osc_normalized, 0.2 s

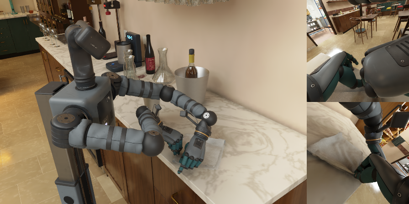R 367 93 28, 16 -2 -99, 97 -18 16, 0, tips 13 40 125, 17 50 125, 6 45 62, -10 43 56, -22 42 51. L 393 22 18, -46 -9 -88, -2 100 -9, 35, tips 16 -13 125, 15 -82 125, 7 -44 74, -10 -40 66, -22 -39 59. Camera 510 -784 716, -23 86 -45, 97 23 -6

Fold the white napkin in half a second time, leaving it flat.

[0.000, 0.000, 0.000, 0.000, 0.000, 0.000, 1.00, 0.000, 0.000, 0.000, 0.000, 0.000, 0.000, 0.000, 0.000, 0.000, 0.000, 0.000, 0.000, 0.000, 0.000, 0.000, 0.000, 0.000, 0.000, 0.000, 0.000, 0.000, 0.27, 0.000, 0.000, 0.000, 0.000, 0.000, 0.000, 0.000, 0.000, 0.000, 0.000, 0.000, 0.000, 0.000, 0.000, 0.000]
